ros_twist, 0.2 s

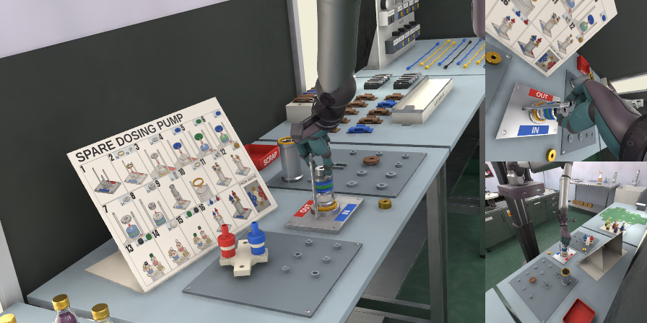R 488 4 914, -12 -28 -95, 92 -38 0, 13, tips 16 27 124, 15 65 125, 6 45 63, -10 42 57, -22 41 51. Base. Camera -13 1119 1369, 50 -80 -32, -86 -49 -13

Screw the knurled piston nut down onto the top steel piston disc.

twist: {linear: {x: 0.002, y: -0.011, z: 0.004}, angular: {x: 0.08, y: -0.01, z: 1.08}}
gripper: {position: 0.017}
thumb: {thumb_x: 0.001, thumb_y: -0.025, thumb_z: 0.000}
index: {index_x: -0.001, index_y: 0.026, index_z: 0.001}
middle: {middle_x: 0.000, middle_y: 0.000, middle_z: 0.000}
ring: {ring_x: 0.000, ring_y: -0.004, ring_z: 0.005}
little: {little_x: -0.002, little_y: -0.005, little_z: 0.006}
cmd_vel: {linear: {x: 0.000, y: 0.000}, angular: {z: 0.00}}
